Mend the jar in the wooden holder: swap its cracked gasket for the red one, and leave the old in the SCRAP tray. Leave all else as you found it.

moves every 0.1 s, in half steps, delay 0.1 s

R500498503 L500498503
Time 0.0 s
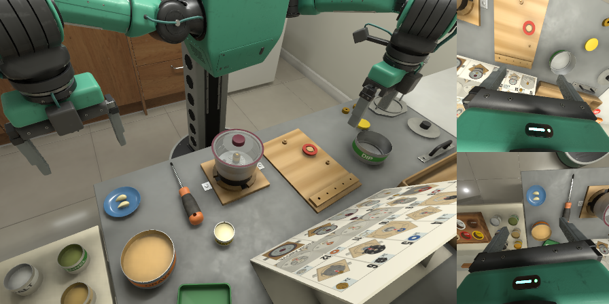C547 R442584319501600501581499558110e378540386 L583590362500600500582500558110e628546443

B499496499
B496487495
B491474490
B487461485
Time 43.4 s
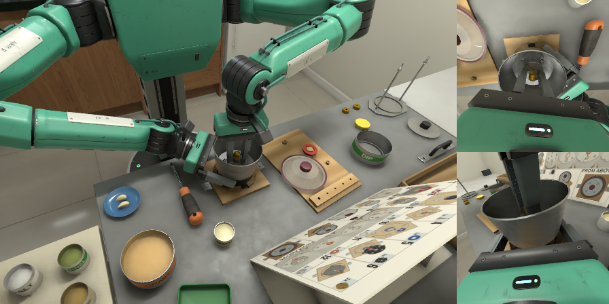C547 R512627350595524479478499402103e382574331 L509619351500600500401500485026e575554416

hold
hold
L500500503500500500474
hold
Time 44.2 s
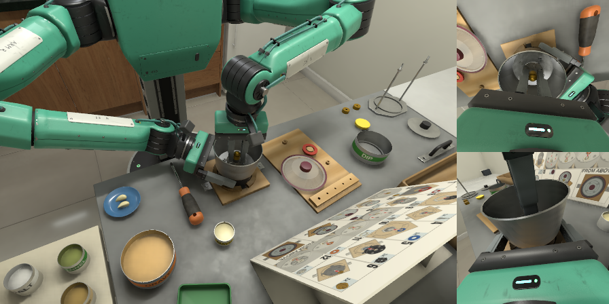C547 R512627350595524479478499402103e382574331 L509619351500600500400500495018e575554416

L502498501500408500500e497490500
L500498503500388500500
L499498502498384499500e496486499
L499498502498384499500e494480500
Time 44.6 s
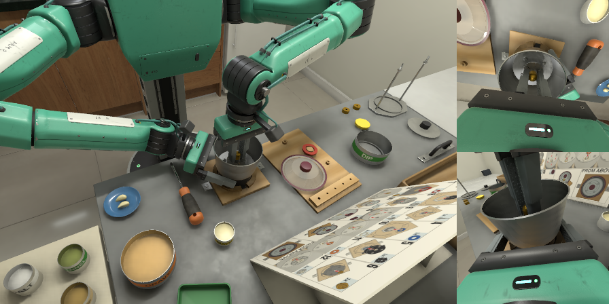C547 R512627350595524479478499402103e382574331 L509619351499600501412500452018e575552417

L499500502500386500500
L500500500500386500500e491484498
L500500500500384500500
L500500500500384500500e491482498
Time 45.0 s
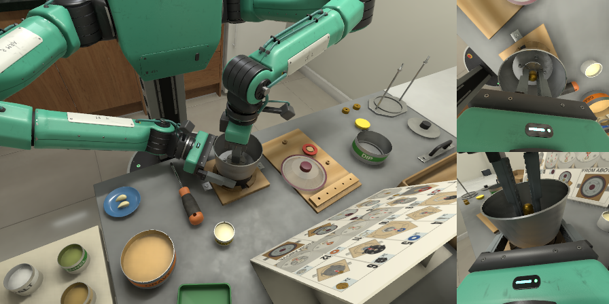C547 R512627350595524479478500402103e382574331 L509619351500600500487500401018e574549417

L500500500500384500500
L498500499500386500500e488478498
L498500499500386500500
L498500499498384499500e487474500
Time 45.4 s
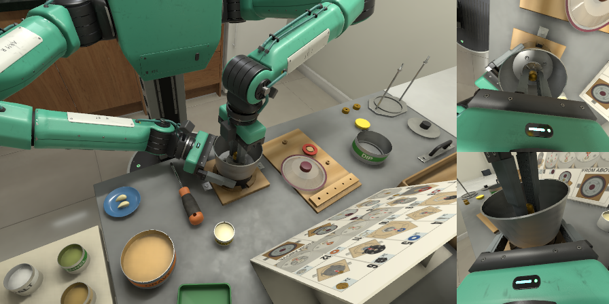C547 R512627350595524479478500402102e382574331 L509619351500600500557501418018e572544417

L500500500498384499500
L500498500500386500500e489476501
L502498501500386500500
L499498502500384500500e484472500
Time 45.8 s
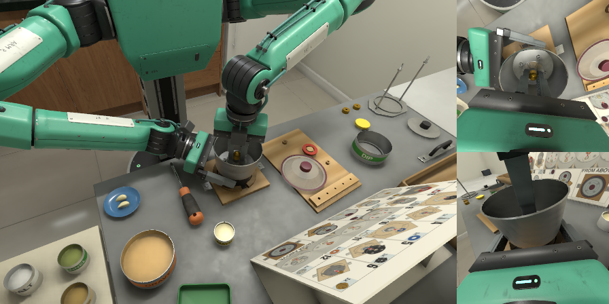C547 R512627350595524479478500402102e382574331 L509619351500600500600500497017e570539417

L499498502500384500500
L499498502500386500500e480470499
L499498502498386499500
L499498502498384499500e476468501
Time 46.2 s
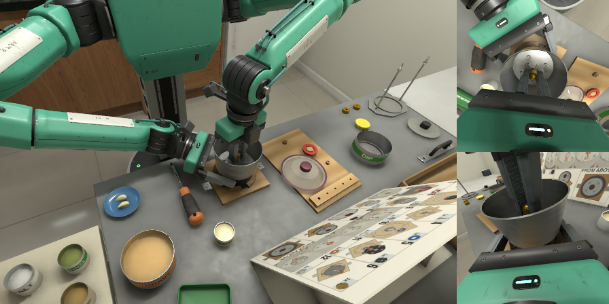C547 R512627350595524479478500402102e382574331 L509619351500600500569500572017e567533418

L497498500500384500500
L497498500500386500500e472468500
L497498500499386502500
L498498499499384502500e467464499
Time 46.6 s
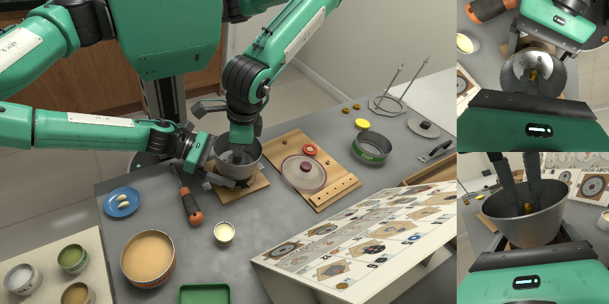C547 R512627350595524479478500402102e382574331 L509619351500600501492499600017e562526418

L498498499498394499500
L498498499498436499500
hold
hold
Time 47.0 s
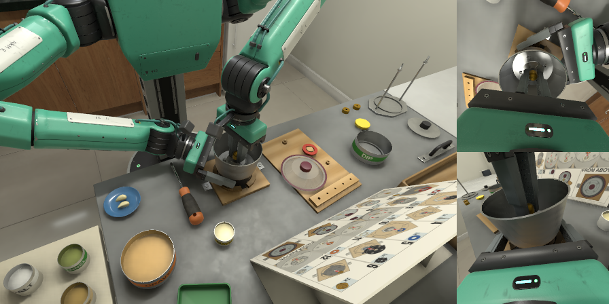C547 R512627350595524479478500402102e382574331 L509619351501600501431500572017e556519418

L498498499497500500510
L498498499497500500509
L500500500
L502500501500530500500e507510498
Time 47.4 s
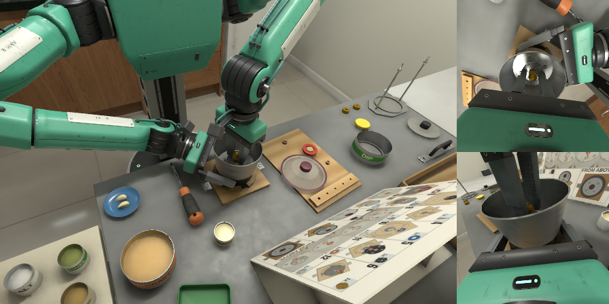C547 R512627350595524479478500402102e382574331 L508619351500600500429500571026e556519418

L502500501500574500500
L502498501500604500500e531536497
L502498504500614500500
L500498503500614500500e529538496
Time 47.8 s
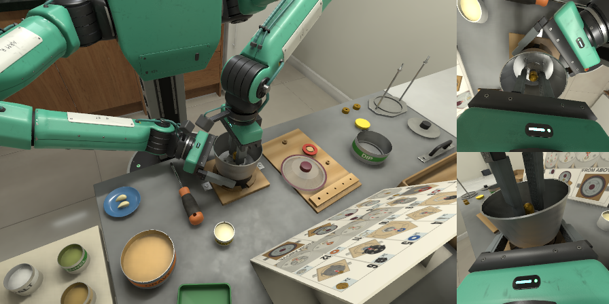C547 R512627350595524479478500402102e382574331 L509619351500600500467500594026e559523418

L500500503500614500500
L502500501500614500500e522538495
L502500501500614500500
L502500501500614500500e517534496
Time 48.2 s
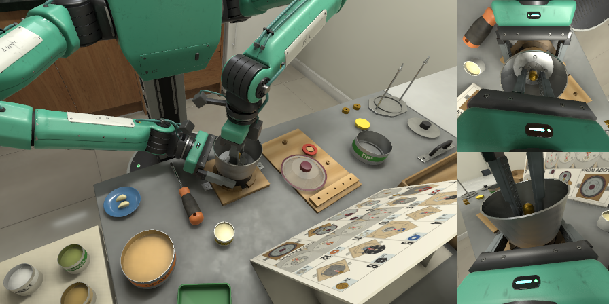C547 R512627350595524479478500402102e382574331 L509619351500600500548500588026e565530418

L502500501500614500500
L500498503500614500500e514530496
L500498503500616500500
L499498502500614500500e511528496
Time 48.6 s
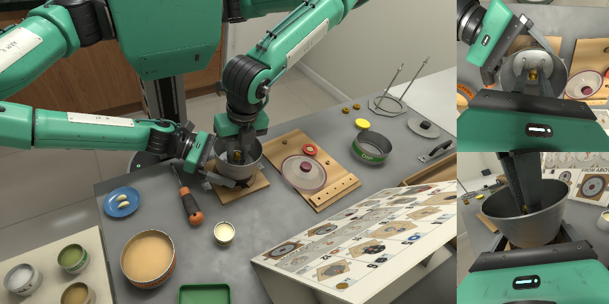C547 R512627350595524479478500402102e382574331 L509619351500600500597500523026e569537418

L500500503500614500500
L502500501498614499500e508524496
L502500501500614500500
L502498501500614500500e505522497
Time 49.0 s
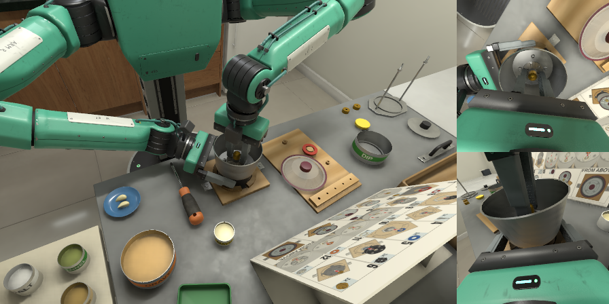C547 R512627350595524479478499402102e382574331 L509619351500600500582500442026e572543417

L500500503500614500500
L500498503500614500500e505522497
L500500503500614500500
L502500501500614500500e505522497
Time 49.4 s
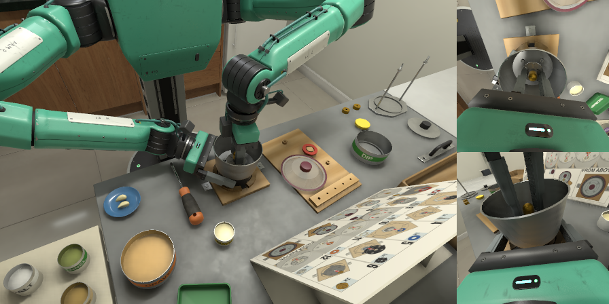C547 R512627350595524479478499402102e382574331 L509619351500600500523500403026e573547417

L502500501500614500500
L500498500500616500500e501518496
L499498502499616502500
L500498503499614502500e503512500
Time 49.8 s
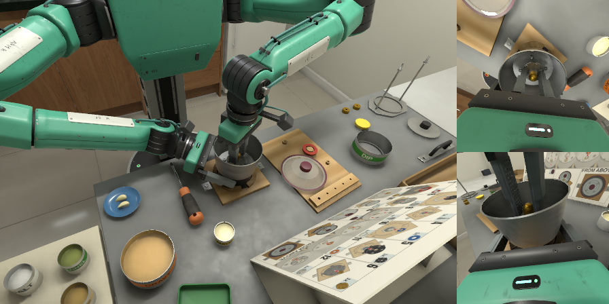C547 R512627350595524479478499402102e382574331 L509619351500600501434501424026e574552416

L502500501500614500500
L502498501498584499500
L500500503500540500500
hold
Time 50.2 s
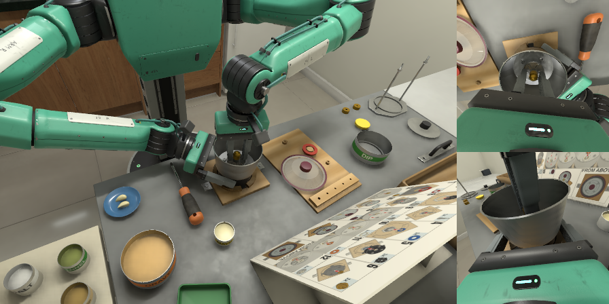C547 R512627350595524479478499402102e382574331 L509619351500600500400500491026e575554416

hold
L500498500500500500474
hold
hold
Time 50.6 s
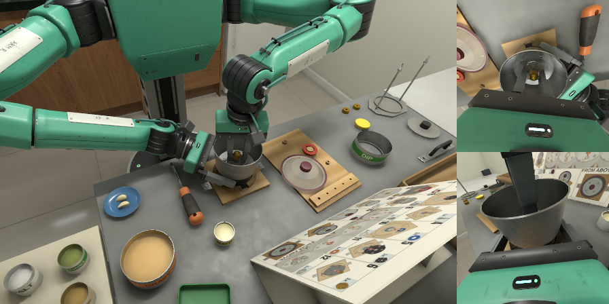C547 R512627350595524479478499402102e382574331 L509619351500600501400500495025e575555416

hold
hold
L502500501498470499500e499490502
L502500501498424499500
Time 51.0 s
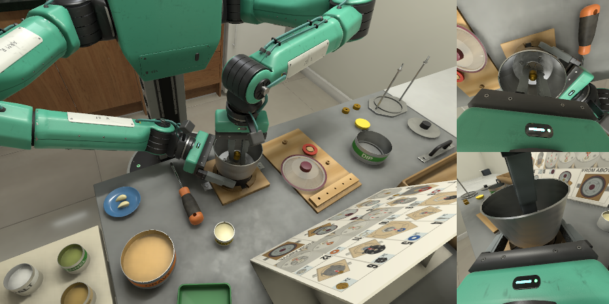C547 R512627350595524479478499402102e382574331 L509618351500600501400500496017e575555416

L502500501498394499500
L502500501501386498500e494486498
L502500501501386498500
L502500501500386497500e493480499
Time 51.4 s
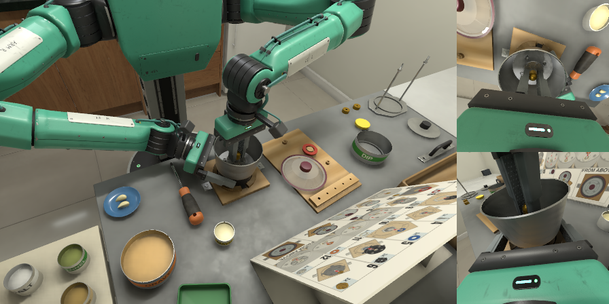C547 R512627350595524479478500402102e382574331 L509618351499600500424499435017e575552417

L502500501500384497500
L502500501501386498500e491482498
L502500501500386500500
L502500501500384500500e492478501
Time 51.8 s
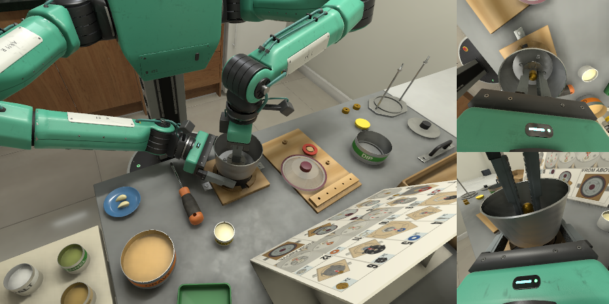C547 R512627350595524479478500402102e382574331 L509618351500600500497500400017e574548417

L502500501500384500500
L502500501501386498500e490478499
L502500501501384498500
L502500501498384499500e487474500
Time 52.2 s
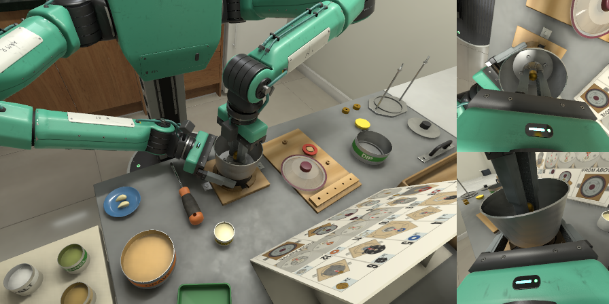C547 R512627350595524479478499402102e382574331 L509618351499600500565501424017e572544417

L502500501498386499500
L502500501500386497500e486476498
L502500501501386498500e483472499
L502500501498384499500
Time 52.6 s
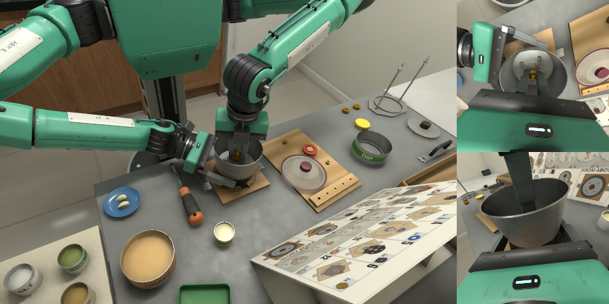C547 R512627350595524479478499402102e382574331 L509618351499600500600501497017e570539418

L502500501500384497500e480470499
L500500500501386498500
L500500500501386498500e476470498
L500500500498386499500
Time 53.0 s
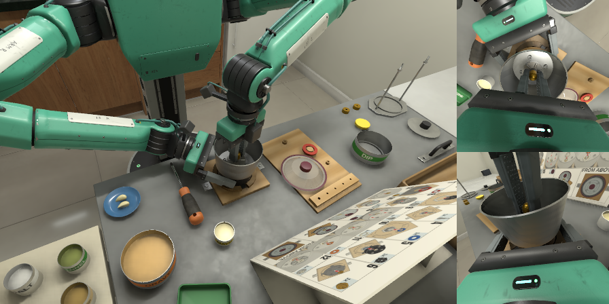C547 R512627350595524479478500402102e382574331 L509618351499600500569500573017e567532418

L502500501498384499500e473466501
L500500500500384500500
L500500500500386500500e467466499
L500500500500386500500
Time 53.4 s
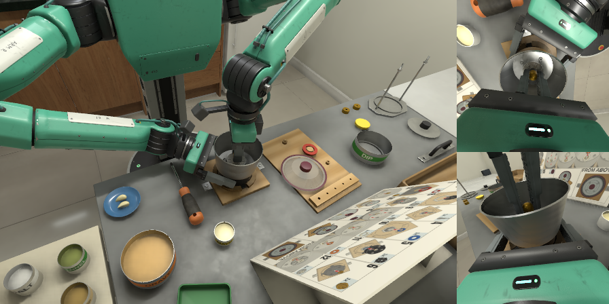C547 R512627350595524479478500402102e382574331 L509618351500600500482500598017e562525419

L500500500498414499500e466468497
L500500500498458499500
hold
hold
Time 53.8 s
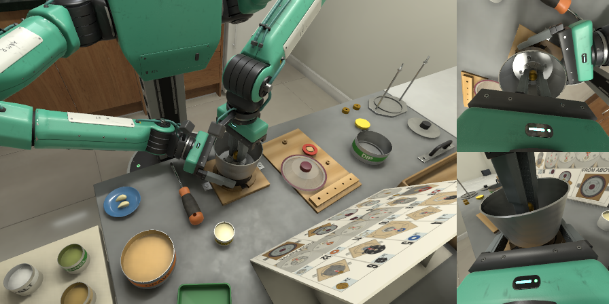C547 R512627350595524479478500402102e382574331 L509618351499600500430499572017e556519419

L500500500498500499510
L500500500498502499509
hold
hold
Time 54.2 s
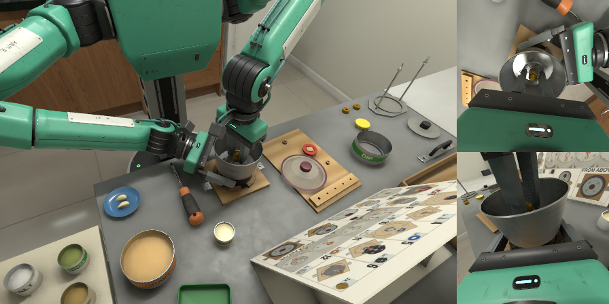C547 R512627350595524479478500402102e382574331 L509619351500600500429500570026e556519419

L502498501500510500500
L502498501500550500500
L500500503500592500500e527532496
L500500503500610500500
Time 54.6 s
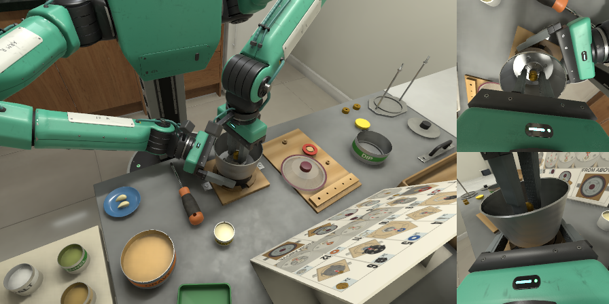C547 R512627350595524479478500402102e383574331 L509618351500600500441500581026e557520419

L500498503500614500500
L502498501500614500500e527536496
L502500501500614500500
L502500501498614499500e521534497
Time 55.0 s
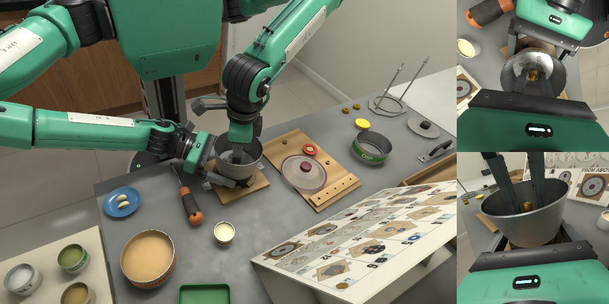C547 R512627350595525479478500402102e382574331 L509618351500600500519500598026e564528418

L502500501500614500500
L500498503500614500500e518534497
L500500503500614500500
L500498503500614500500e514528496
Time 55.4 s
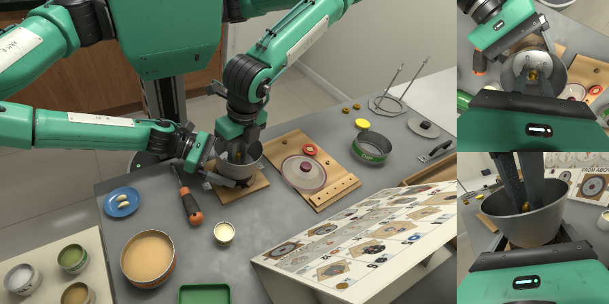C547 R512627350595525479478500402102e382574331 L509618351500600500580500560026e568535418

L502500501500614500500
L502498501500614500500e511528496
L500500503500616500500
L499500502500614500500e507526495
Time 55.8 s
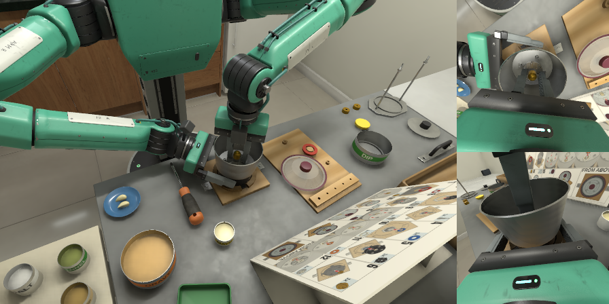C547 R512627350595525479478499402102e382574331 L509618351500600500596500471026e571541418

L500500500500614500500
L502498501500614500500e505522497
L500498503500614500500
L500498503498614499500e506518500
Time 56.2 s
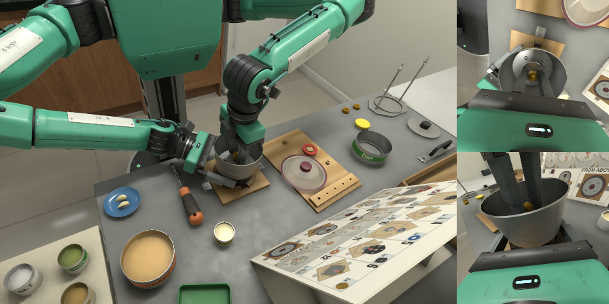C547 R512627350595525479478499402102e383574331 L509618351500600501542501409026e573546417

L502500501500614500500
L502498501500614500500e506518500
L502500501500614500500
L499500502500616500500e504518498
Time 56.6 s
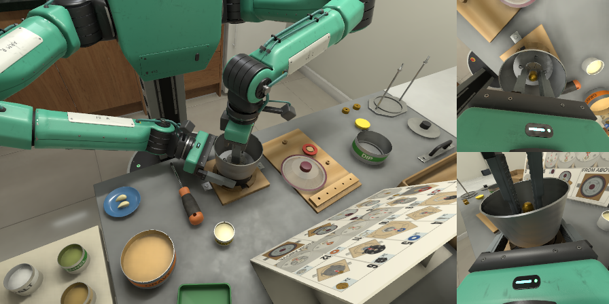C547 R512627350595525479478499402102e382574331 L509618351500600501471501404026e574550417

L499500502500616500500
L499498502499614502500e503518497
L500498503500604500500
L502498501500564500500
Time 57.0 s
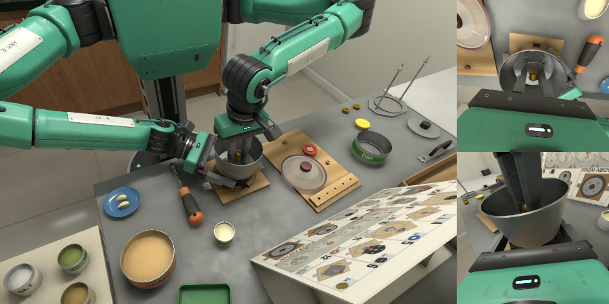C547 R512627350595525479478499402102e383574331 L509618351500600500405500467026e575554417

hold
hold
L500500503500500500474
hold
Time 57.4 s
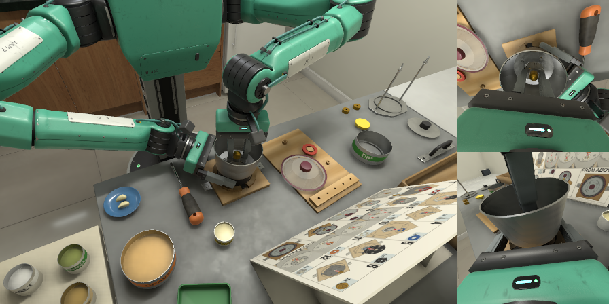C547 R512627350595525479478499402102e382574331 L509618351500600500400500495026e575555417

hold
hold
hold
L504500501498470499500e499490502
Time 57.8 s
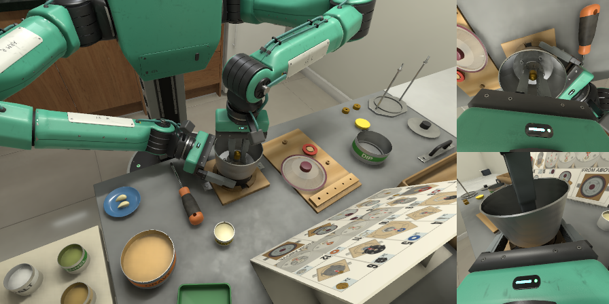C547 R512627350595524479478499402102e383574331 L509618351500600500400500496017e575555417

L504500501498424499500
L504500501501394498500e494488498
L504500501501384498500
L503500503500382497500e493480499
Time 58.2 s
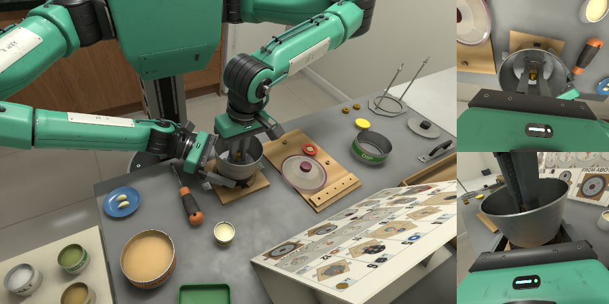C547 R512627350595525479478500402102e382574331 L509618351499600500412499453017e575553417

L503500503500384497500
L503500503501384498500e491480498
L503500503501382498500
L503500503501384498500e491482498
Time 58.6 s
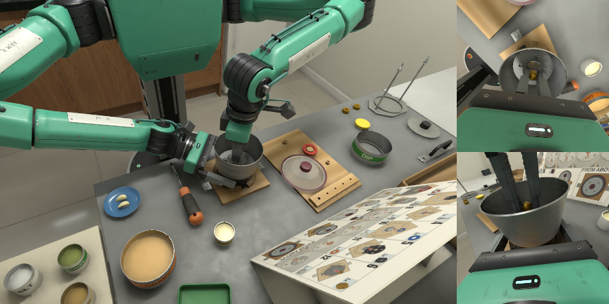C547 R512627350595525479478500402102e383574331 L509618351499600500486500401017e574549417

L503500503501384498500
L503500503501382498500e490476499
L502500501501384498500
L502500501500384497500e489474501
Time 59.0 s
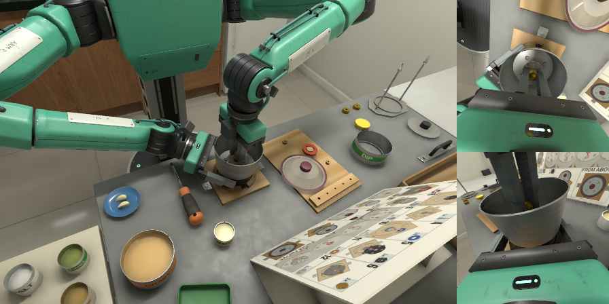C547 R512627350595525479478500402102e382574331 L509618351499600500565501424017e573545418

L502500501498384499500
L502500501498384499500e489476501
L502500501498386499500
L502500501500386497500e483470499
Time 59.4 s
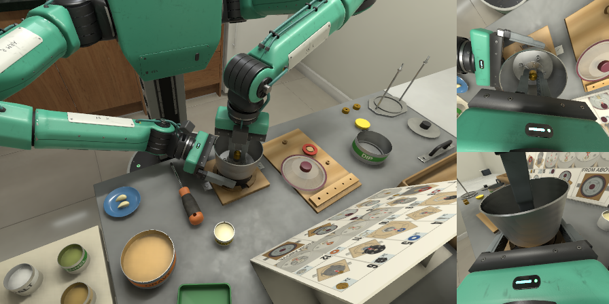C547 R512627350595525479478500402102e382574331 L509618351499600500600501497017e571540418

L502500501501384498500
L502500501501384498500e480470499
L502500501500386497500
L502500501500386497500e476466501
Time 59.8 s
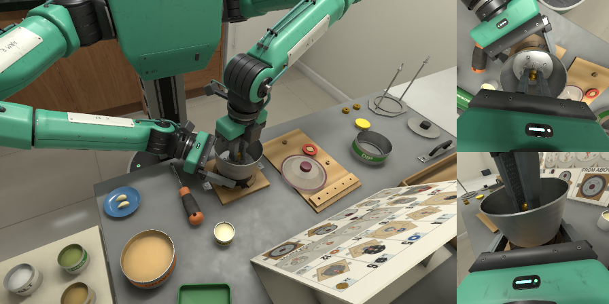C547 R512627350595524479478500402102e382574331 L509618351499600500576501565017e568534418

L502500501500384497500
L502500501500384500500e474468499
L502500501500386500500
L502500501500386500500e469464500
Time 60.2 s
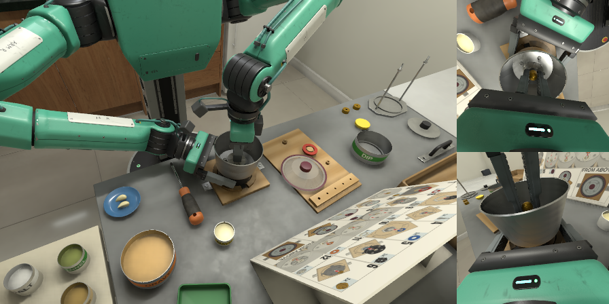C547 R512627350595525479478500402102e382574331 L509618351500600500503500600017e563527419

L502498501498384499500
L500498500498414499500e466468500
L502498501498460499500
hold
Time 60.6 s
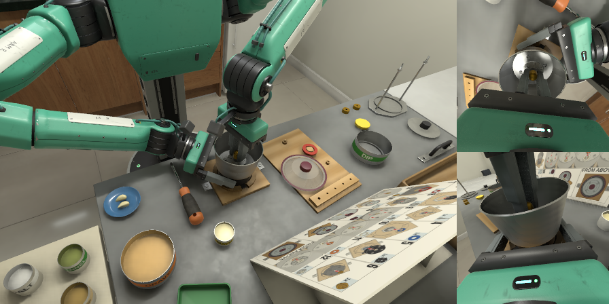C547 R512627350595524479478500402102e382574331 L509618351500600500431499572017e557519419

L502498501498498499500
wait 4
L503498500
hold
hold
L503498500498500499510
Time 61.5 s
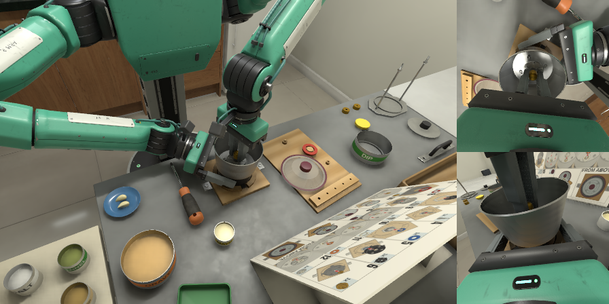C547 R512627350595524479478500402102e382574331 L509618351500600500429499571017e556519419

L503498500498500499509
hold
L500500503
L500500503500510500500
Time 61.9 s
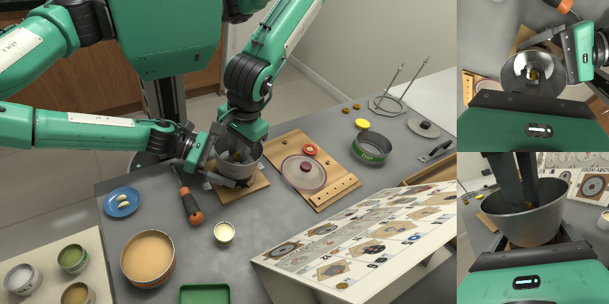C547 R512627350595524479478500402102e382574331 L509618351500600500429500571026e556518419

L500498503500552500500
L500498503500592500500e528532495
L503500503500610500500
L502500501500614500500e529538496
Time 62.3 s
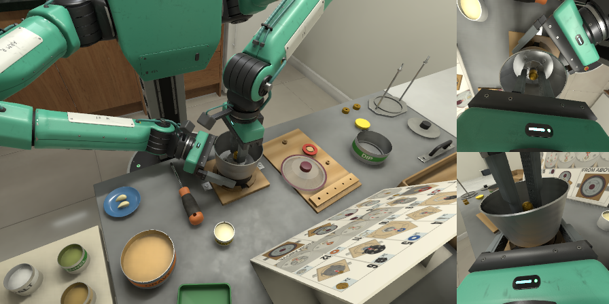C547 R512627350595525479478500402102e382574331 L509618351500600500468500595026e559522419

L502500501500614500500
L500498503498614499500e524536497
L500500503500614500500
L500498503500616500500e519536495
